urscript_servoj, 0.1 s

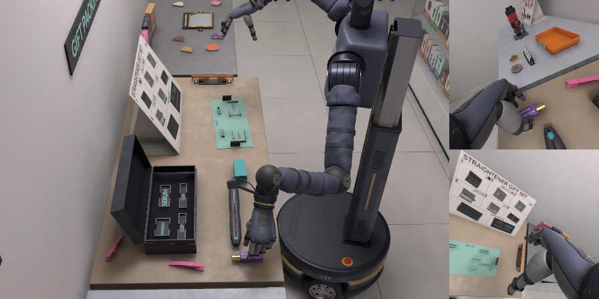R joints 116 19 -83 107 -99 96 -93, 472 7 1187, 0 0 -100, 100 0 0, 96, tips 15 -12 123, 21 106 124, 4 106 125, -13 107 122, -28 104 102. L joints -9 42 58 93 7 -91 62, 261 777 924, 25 8 -97, 33 -94 0, 25, tips 15 -19 124, 15 -75 125, 6 -44 74, -10 -40 66, -21 -39 60. Torso joints 694. Base. Camera 90 1733 2112, 19 -74 -64, -97 -25 1
servoj([2.0262, 0.3367, -1.4539, 1.8677, -1.7274, 1.6736, -1.6285]) # right
rq_move(0) # right
set_thumb([0.015, -0.012, 0.123]) # right
set_index([0.021, 0.106, 0.124]) # right
set_middle([0.004, 0.106, 0.125]) # right
set_ring([-0.013, 0.107, 0.122]) # right
set_little([-0.028, 0.104, 0.102]) # right
servoj([-0.1594, 0.7367, 1.0133, 1.6238, 0.1240, -1.5949, 1.0900]) # left
rq_move(187) # left
set_thumb([0.015, -0.019, 0.124]) # left
set_index([0.015, -0.075, 0.125]) # left
set_middle([0.006, -0.044, 0.074]) # left
set_ring([-0.010, -0.040, 0.066]) # left
set_little([-0.021, -0.039, 0.060]) # left
set_torso([0.694])
set_base([0.000, 0.000, 0.0000])

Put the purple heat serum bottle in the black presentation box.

servoj([-0.1626, 0.7228, 1.0102, 1.6181, 0.1180, -1.5758, 1.0925]) # left
set_thumb([0.015, -0.018, 0.125]) # left
set_index([0.016, -0.075, 0.125]) # left
set_ring([-0.010, -0.040, 0.067]) # left
